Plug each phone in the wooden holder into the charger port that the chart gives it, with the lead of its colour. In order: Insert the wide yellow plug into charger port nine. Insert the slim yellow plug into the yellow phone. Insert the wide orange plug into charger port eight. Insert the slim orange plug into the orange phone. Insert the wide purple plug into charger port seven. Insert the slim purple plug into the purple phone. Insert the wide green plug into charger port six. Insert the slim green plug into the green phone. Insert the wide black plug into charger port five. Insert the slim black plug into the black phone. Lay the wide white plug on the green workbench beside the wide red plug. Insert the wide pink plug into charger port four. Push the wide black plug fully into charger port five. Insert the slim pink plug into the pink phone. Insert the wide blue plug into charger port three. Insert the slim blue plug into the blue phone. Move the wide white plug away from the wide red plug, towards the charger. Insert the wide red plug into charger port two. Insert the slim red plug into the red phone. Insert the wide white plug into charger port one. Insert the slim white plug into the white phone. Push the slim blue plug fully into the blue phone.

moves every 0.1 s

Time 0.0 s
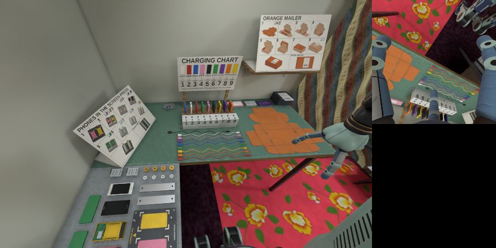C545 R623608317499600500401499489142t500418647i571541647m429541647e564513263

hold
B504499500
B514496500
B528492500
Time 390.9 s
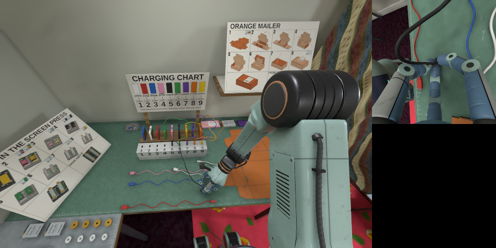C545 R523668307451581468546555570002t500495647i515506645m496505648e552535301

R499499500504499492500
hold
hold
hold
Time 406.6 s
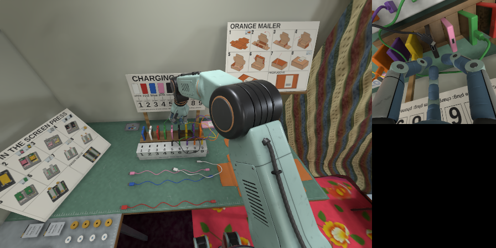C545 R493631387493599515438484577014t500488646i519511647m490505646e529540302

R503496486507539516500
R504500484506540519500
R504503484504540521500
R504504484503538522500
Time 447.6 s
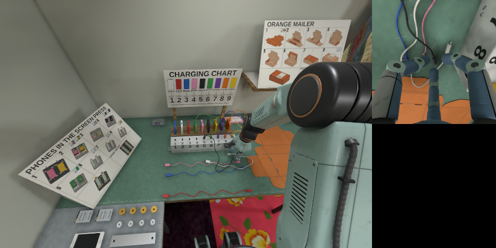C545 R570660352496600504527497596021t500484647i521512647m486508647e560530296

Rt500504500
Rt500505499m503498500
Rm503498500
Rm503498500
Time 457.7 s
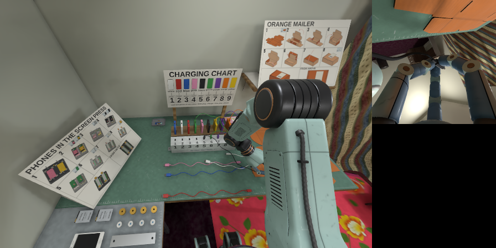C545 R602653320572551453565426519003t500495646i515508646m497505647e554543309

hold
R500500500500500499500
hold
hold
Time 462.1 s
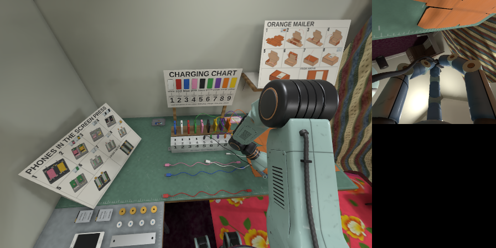C545 R608653316573550453563425518004t500494647i515509646m496504648e556543309

hold
hold
hold
hold
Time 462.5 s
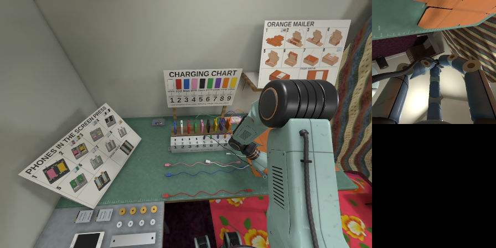C545 R608653316573550453563425518004t500494647i515509646m496504648e556543309

R502500499
R504500497
R504500497
R504500498
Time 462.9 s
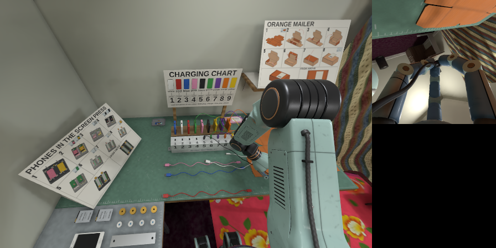C545 R609653315573550453563425518004t500494647i515508646m496504648e557543309

hold
R501500499
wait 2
R495500503t500506497i495497498m508493495
R490500507t500507496i493497497m510492494
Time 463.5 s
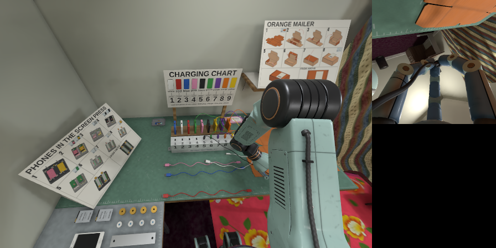C545 R608653315573550453563425518004t500494647i515508646m496504648e557543309

R488500508t500508496
R488500508499500502500i493497497m510492493
R488499506493498510500
R486497504487495520500
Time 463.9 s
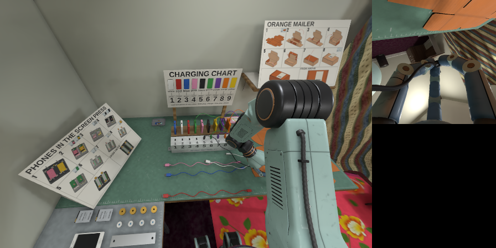C545 R603653319570552451568430522003t500494647i515508646m496504648e555543309

R482496503482491530500
R477496504479488539500
R475497505480485544500
R475499504483483545500
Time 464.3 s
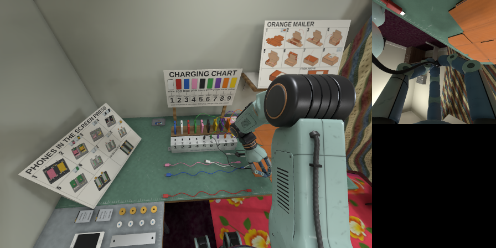C545 R593652320546569444585483549003t500494647i515508646m496504648e557538305

R475501503486481546500
R475503502490480546500
R476506500495479547500
R476508499499478547500
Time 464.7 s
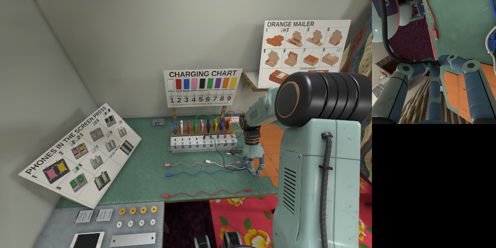C545 R581653321511580441556544570003t500494647i515508646m496504648e561537303

R477511498503478545500
R478514498505480542500
R484518498504488527500
R491521499502496510500
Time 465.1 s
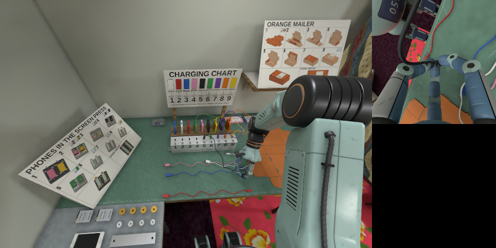C545 R571659321481581445505557582003t500494647i515508646m496504648e566540305

R495519499
R498514499
hold
R501502500
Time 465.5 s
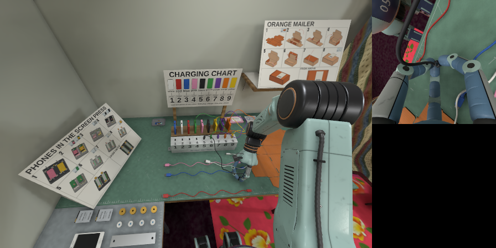C545 R570665320479581445503557582003t500494647i515508646m496504648e567543308

hold
R500500500
hold
R500502500
R500504500
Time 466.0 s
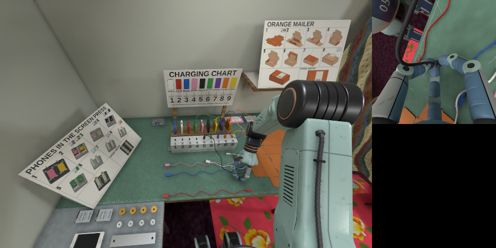C545 R570665320479581445503557582003t500494647i515508646m496504648e567543308

R500505500
R500504500
hold
hold
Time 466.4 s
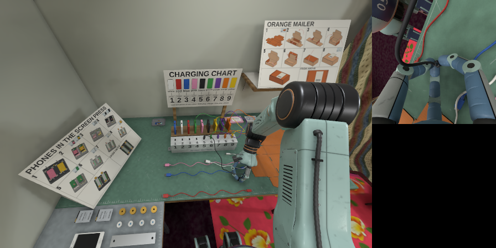C545 R570667320479581445503557582003t500494647i515508646m496504648e567544309

hold
hold
R500501500
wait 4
R500501500
hold
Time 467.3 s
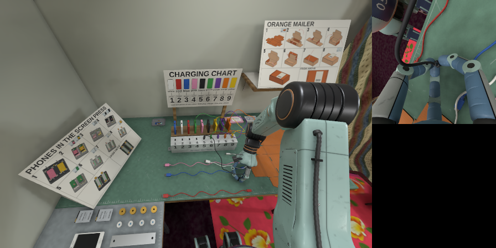C545 R570667320479581445503557582003t500494647i515508646m496504648e567545309

hold
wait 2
R500501500
hold
hold
